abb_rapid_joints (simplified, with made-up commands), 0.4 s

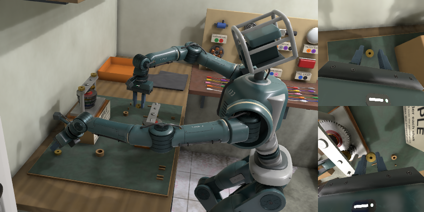R joints 108 6 -102 65 -71 88 -29, 524 4 142, 1 0 -100, 100 -5 1, 27. L joints 85 32 -87 39 -89 45 -7, 758 324 61, 65 -14 -75, -22 -98 -1, 42. Torso joints 285. Base. Camera 134 1255 825, 20 -86 -46, -96 -27 8
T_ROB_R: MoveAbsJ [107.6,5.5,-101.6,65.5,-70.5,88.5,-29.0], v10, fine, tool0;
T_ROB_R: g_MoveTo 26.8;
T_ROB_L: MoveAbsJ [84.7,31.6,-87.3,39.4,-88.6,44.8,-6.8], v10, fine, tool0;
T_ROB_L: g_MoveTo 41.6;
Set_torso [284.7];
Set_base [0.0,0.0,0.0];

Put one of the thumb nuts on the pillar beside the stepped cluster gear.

T_ROB_R: MoveAbsJ [111.1,10.8,-97.5,75.5,-69.4,91.8,-41.6], v150, fine, tool0;
T_ROB_R: g_MoveTo 0.0;
